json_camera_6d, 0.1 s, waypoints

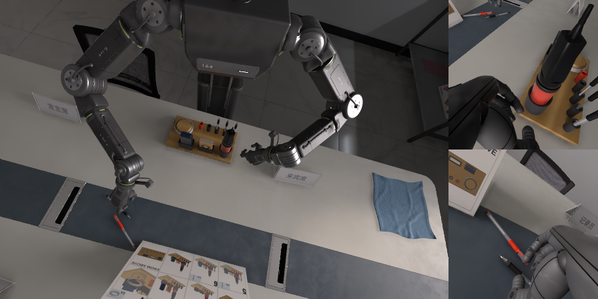R -366 208 804, -7 43 90, -53 75 -40, 10, tips 14 23 90, 14 55 91, 5 36 62, -8 34 55, -18 33 50. L 103 -7 877, -17 -38 91, 85 -52 -5, 11, tips 14 -23 90, 15 -56 91, 5 -36 62, -8 -33 56, -17 -33 50. Base. Camera 935, 14 -39 -91
{"right": {"position": [-0.366, 0.208, 0.804], "rotation": [0.844, 0.507, -0.174, -0.531, 0.747, -0.401], "gripper": 0.010, "thumb": [0.014, 0.023, 0.090], "index": [0.014, 0.055, 0.091], "middle": [0.005, 0.036, 0.062], "ring": [-0.008, 0.034, 0.055], "little": [-0.018, 0.033, 0.050]}, "left": {"position": [0.103, -0.007, 0.877], "rotation": [-0.493, -0.767, -0.411, 0.852, -0.521, -0.051], "gripper": 0.011, "thumb": [0.014, -0.023, 0.090], "index": [0.015, -0.056, 0.091], "middle": [0.005, -0.036, 0.062], "ring": [-0.008, -0.033, 0.056], "little": [-0.017, -0.033, 0.050]}, "base": [0.000, 0.000, 0.000]}

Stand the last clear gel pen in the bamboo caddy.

{"right": {"position": [-0.387, 0.233, 0.801], "rotation": [0.791, 0.591, -0.158, -0.593, 0.677, -0.436], "gripper": 0.010, "thumb": [0.014, 0.023, 0.090], "index": [0.014, 0.055, 0.091], "middle": [0.005, 0.037, 0.062], "ring": [-0.008, 0.034, 0.055], "little": [-0.018, 0.033, 0.050]}, "left": {"position": [0.103, -0.008, 0.877], "rotation": [-0.493, -0.767, -0.411, 0.852, -0.521, -0.051], "gripper": 0.011, "thumb": [0.014, -0.023, 0.091], "index": [0.015, -0.056, 0.091], "middle": [0.005, -0.036, 0.062], "ring": [-0.008, -0.033, 0.056], "little": [-0.017, -0.033, 0.050]}, "base": [0.000, 0.000, 0.001]}
